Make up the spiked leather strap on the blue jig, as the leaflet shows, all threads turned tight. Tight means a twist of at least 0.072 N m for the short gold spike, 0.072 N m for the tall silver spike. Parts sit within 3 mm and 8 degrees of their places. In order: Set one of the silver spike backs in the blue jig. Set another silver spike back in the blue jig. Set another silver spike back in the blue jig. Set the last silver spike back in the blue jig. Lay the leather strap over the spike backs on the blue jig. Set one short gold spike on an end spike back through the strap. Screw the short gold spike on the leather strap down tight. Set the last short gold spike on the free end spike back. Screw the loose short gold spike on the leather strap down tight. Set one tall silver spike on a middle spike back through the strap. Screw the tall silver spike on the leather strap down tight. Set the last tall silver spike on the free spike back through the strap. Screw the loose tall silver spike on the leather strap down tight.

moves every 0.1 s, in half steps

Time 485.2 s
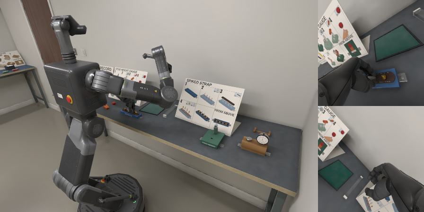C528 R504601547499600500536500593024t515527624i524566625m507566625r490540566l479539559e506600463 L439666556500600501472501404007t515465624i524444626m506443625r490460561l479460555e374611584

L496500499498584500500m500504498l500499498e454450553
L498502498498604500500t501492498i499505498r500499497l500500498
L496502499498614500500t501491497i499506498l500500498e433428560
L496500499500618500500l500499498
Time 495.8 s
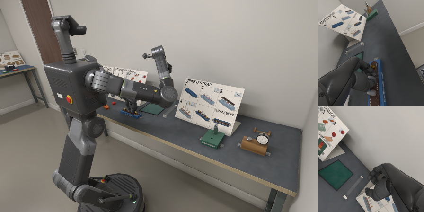C528 R504601547499600500536500593024t515527624i524566625m507566625r490540566l479539559e506600463 L438666556499600501404499529005t516464624i524445626m506442624r490458556l478459552e359578600

L498500498498530498500
hold
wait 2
Lt499492498i499504499m500503499r500499499
L500500498500498500500t500497500i500501500m500501500r500499500
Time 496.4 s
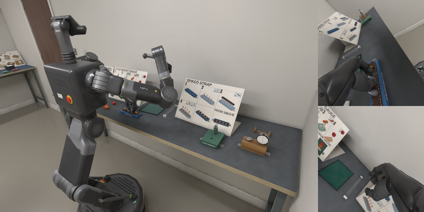C528 R504601547499600500536500593024t515527624i524566625m507566625r490540566l479539559e506600463 L438666556500600500407500536005t517464624i524445626m506442624r490458556l478459551e362572600

Lt500501500i500499500m500499500r500501500
L498502498500496500500t500501500m500498500r500501500
L497500497500488500500t500502500i500498500m500498500
L497498497500474500500t500502500i500497500m500497500
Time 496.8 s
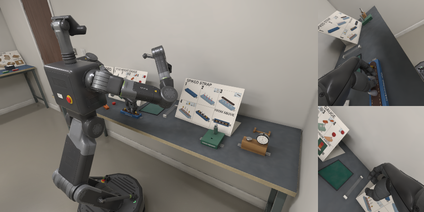C528 R504601547499600500536500593024t515527624i524566625m507566625r490540566l479539559e506600463 L438666556500600500405499533009t517466625i524444626m506440625r490458556l478459551e361574600

L498498498500452500500t500505499i500493499m500494500r500500502l500501501e464568504
L498498500500432500500t499506499i499492499m500493500r500501504l500501504
L500496502500410500500t499504500m500496501l500501503
L500496500502394498500m500500501r500501506l501501506e509594476
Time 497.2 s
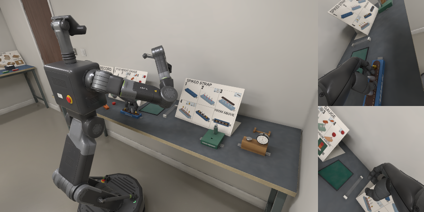C528 R504601547499600500536500593024t515527624i524566625m507566625r490540566l479539559e506600463 L438666556499600500400499492022t516472624i524436625m506433625r491459560l478460554e356590600

L500496500502386498500t499500500l501501504
L502498500502384498500m500501500r500500504l501501504e561578452
L500498500502384500500
L500498498502390500500r499500502l500500501e572566437
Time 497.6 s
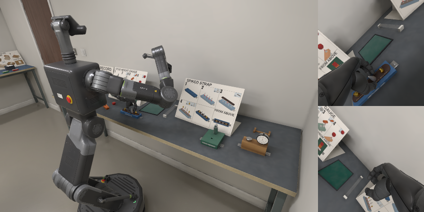C528 R504601547499600500536500593024t515527624i524566625m507566625r490540566l479539559e506600463 L439666556500600499434500425022t515472624i524435625m506435626r491460565l479461559e364605592

L497498497502404502500
L498498498502426502500r500500501
L498498498500458502500
L498500498500482500500
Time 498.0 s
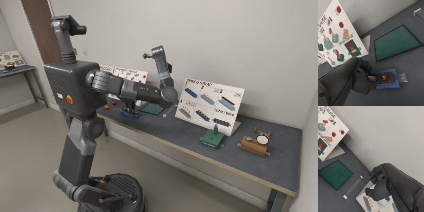C528 R504601547499600500536500593024t515527624i524566625m507566625r490540566l479539559e506600463 L439666556500600500479500402022t515472624i524435625m506435626r490460566l479461560e373614582

hold
hold
hold
Lt500496500i500504500m500505500
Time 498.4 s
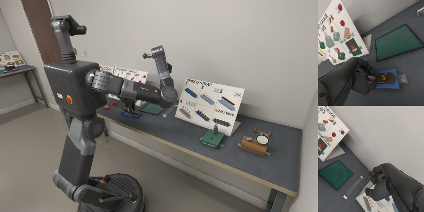C528 R504601547499600500536500593024t515527624i524566625m507566625r490540566l479539559e506600463 L438666556500600500481500402022t515472624i524435625m506435626r490460566l479461560e373615582

hold
Lt500496500m500506499
Lt500496500i500504500m500506499
Lt500496500m500505500
